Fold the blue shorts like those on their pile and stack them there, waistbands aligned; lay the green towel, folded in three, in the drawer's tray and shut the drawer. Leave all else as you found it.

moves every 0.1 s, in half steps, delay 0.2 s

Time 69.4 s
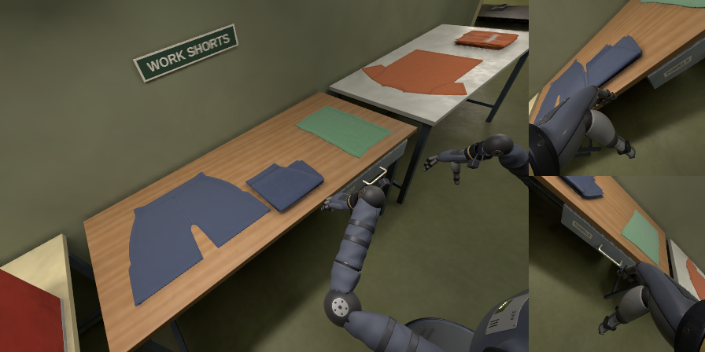C543 R653695431500600500439500579096t515488623i521606624m504606625r487607622l472604602e729695391 L546693394500600500561500421096t515512623i521394624m504394625r487393622l472396602e526675308

hold
R500496500 L500496500
R500488500e500488500 L500488500e500488500
R500476500e500476500 L500476500e500476500
R500464498e500464498 L500464498e500466500
R500456498e500458500 L500456498e500458500
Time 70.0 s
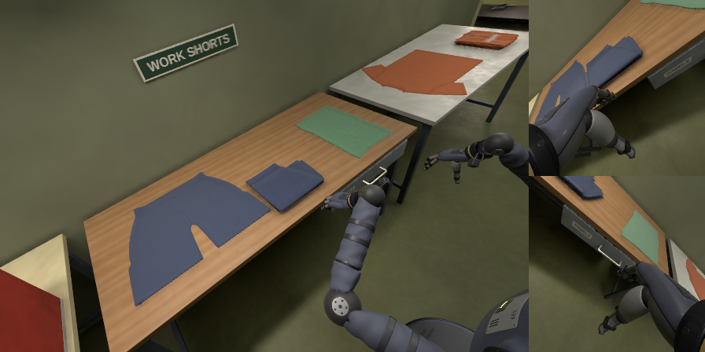C543 R653693431500600500439500579096t515488623i521606624m504606625r487607622l472604602e729694391 L546691394500600500561500421096t515512623i521394624m504394625r487393622l472396602e526675308

R500448500e496454504 L500448500e500450502
R500448500e496454504 L500450500e502452502
R498452500e498454502 L500452500e500454500
R500456500e500454500 L500454500e500456500
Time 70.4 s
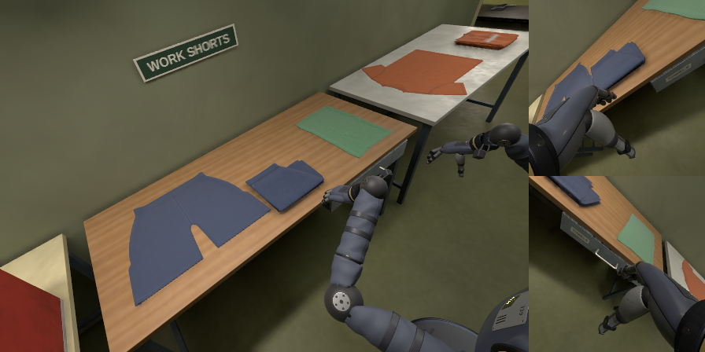C543 R654683431500600500439500579096t515488623i521606624m504606625r487607622l472604602e728685391 L546681394500600500561500421096t515512623i521394624m504394625r487393622l472396602e526666308

R500456500e500456500 L500456500e500456500
R500456498e500458500 L500456500e500456500
R500456498e500458500 L500456500e500456500
R500460500e502458500 L498460498e498458500
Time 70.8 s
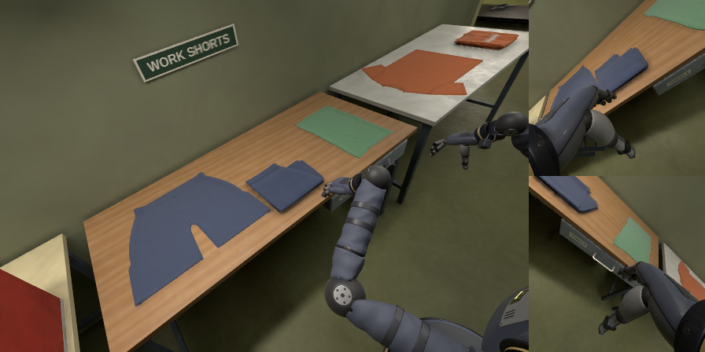C543 R653673431500600500439500579096t515488623i521606624m504606625r487607622l472604602e728676392 L547672394500600500561500421096t515512623i521394624m504394625r487393622l472396602e526656309

R500466500e502464498 L500466498e500466498
R500460500e498462500 L500462500e500464500
R500456500e500458500 L500458500e500458500
R500458500e500458500 L500458500e500458500
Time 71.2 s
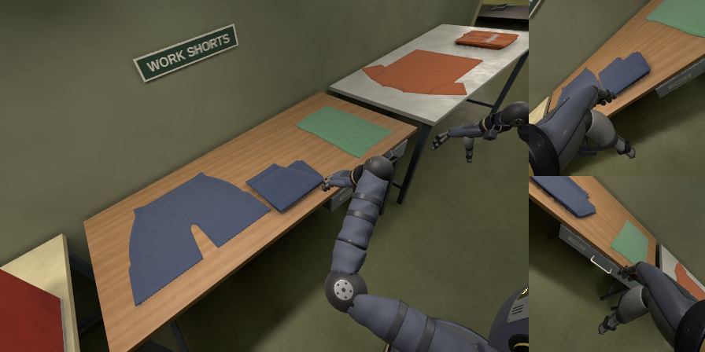C543 R653665431500600500439500579096t515488623i521606624m504606625r487607622l472604602e728667392 L547663394500600500561500421096t515512623i521394624m504394625r487393622l472396602e526647308

R500460498e500460500 L500458498e500460500
R500460500e500460500 L500460500e500460500
R500460500e500460500 L500460500e500460500
R500460500e500460500 L500460500e500460500
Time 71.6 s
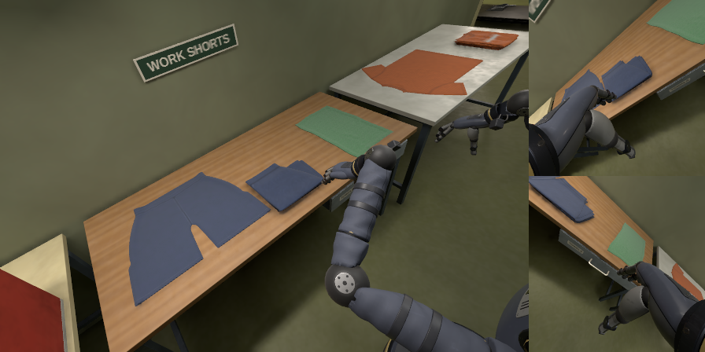C543 R653656431500600500439500579096t515488623i521606624m504606625r487607622l472604602e728658392 L547654394500600500561500421096t515512623i521394624m504394625r487393622l472396602e526639309

R500466500e502462498 L500464500e500464498
R500474500e506466494 L500476500e498470498
R500486500e506478494 L500488500e498482498
hold
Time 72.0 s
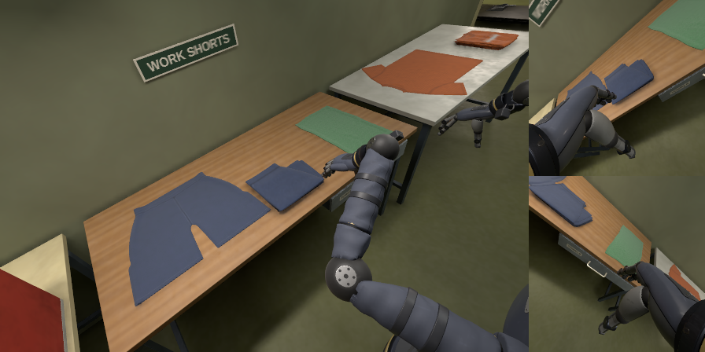C543 R653648431500600500439500579096t515488623i521606624m504606625r487607622l472604602e728650392 L547646394500600500561500421096t515512623i521394624m504394625r487393622l472396602e526630308

hold
hold
hold
R500498498 L500498498
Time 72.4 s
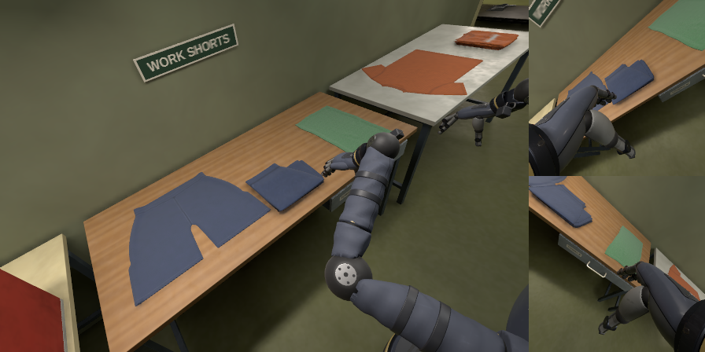C543 R653647431500600500439500579096t515488623i521606624m504606625r487607622l472604602e729647391 L547646394500600500561500421096t515512623i521394624m504394625r487393622l472396602e526628308

B503500502
B511500507
B522500513
B532501520
R492504506 L492504506 B542501527
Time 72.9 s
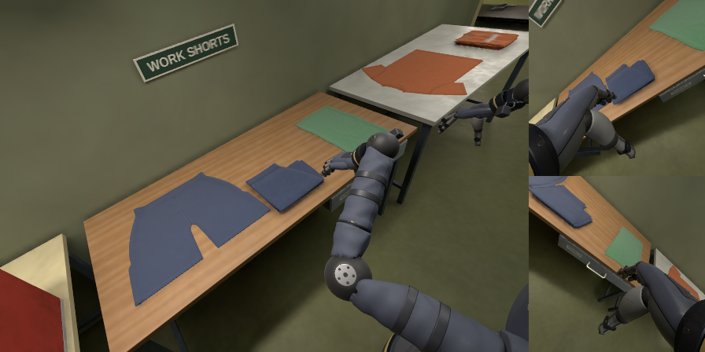C543 R652647432500600500438500579096t515488623i521606624m504606625r487607622l472604602e727647393 L545645394500600500562500421096t515512623i521394624m504394625r487393622l472396602e525628309

B551501531
L496500500 B558502534
B563502539
R496500502 L496502500 B566503541
